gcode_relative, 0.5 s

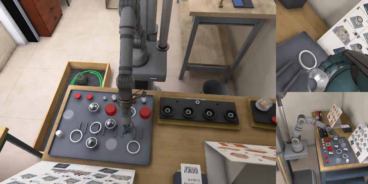R 543 14 950, 0 0 -100, 100 0 0, 43, tips 13 9 104, 20 65 105, 6 64 105. Base. Camera 871 110 1735, -55 -8 -83, -10 99 -3

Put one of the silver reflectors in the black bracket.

G91 G1 X-56.0 Y94.2 Z17.7 A-0.3 B0.1 C3.8 S27.4
M100 (thumb) -0.2 1.9 -0.3
M100 (index) -0.7 -2.9 -0.4
M100 (middle) 0.0 -1.9 -0.3
